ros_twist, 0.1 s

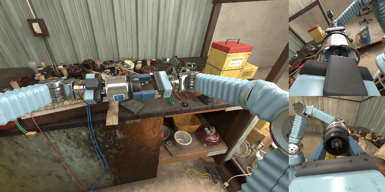R 445 -53 188, 0 100 -1, 96 0 29, 70. L 445 -12 190, -5 -100 -4, -83 6 -55, 21. Camera 59 -16 416, 81 -15 -57, -18 -98 0

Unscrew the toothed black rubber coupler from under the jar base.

right_twist: {linear: {x: 0.000, y: 0.000, z: 0.000}, angular: {x: 0.00, y: 0.00, z: 0.00}}
right_gripper: {position: 0.060}
left_twist: {linear: {x: 0.000, y: 0.000, z: 0.000}, angular: {x: 0.00, y: 0.00, z: 0.00}}
left_gripper: {position: 0.011}
